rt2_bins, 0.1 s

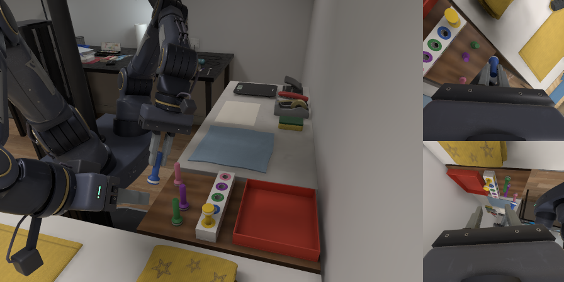R 392 -425 206, 32 70 -64, -94 14 -33, 50. L 363 -254 168, -16 -35 -92, -73 -58 35, 15. Base. Camera 623 -733 529, -23 83 -51, 97 26 -1

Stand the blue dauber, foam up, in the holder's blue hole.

0 128 129 128 128 128 128 138 133 134 131 115 134 128 254 128 128 128
